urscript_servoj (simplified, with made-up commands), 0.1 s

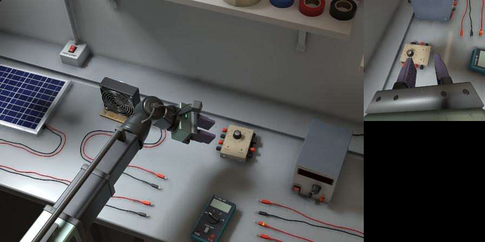R joints 8 115 115 -55 -66 -105, 728 -235 139, 30 -80 -52, -94 -34 0, 38. Torso joints 624. Base. Camera -148 -539 1367, 57 25 -79, 35 -94 -4
servoj([0.1407, 0.115, 0.115, -0.9673, -1.1537, -1.8399])
rq_move(153)
set_torso([0.624])
set_base([0.000, 0.000, 0.0000])

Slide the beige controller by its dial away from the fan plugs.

servoj([0.1380, 0.114, 0.114, -0.9883, -1.1511, -1.8300])
set_torso([0.596])
